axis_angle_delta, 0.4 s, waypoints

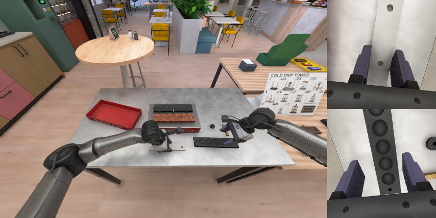R 495 -317 86, 2 39 -92, 100 -4 0, 62. L 471 -25 25, 0 -45 -89, -100 -1 0, 33. Base. Head 0 49. Camera 238 0 591, 66 0 -75, 0 -100 0

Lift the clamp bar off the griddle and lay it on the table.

right position: 0.0 0.0 0.0; rotation: -0.42 -0.23 0.88 0.1
left position: 0.0 0.0 -0.3; rotation: 0.15 0.51 0.85 0.1; gripper: 6.4
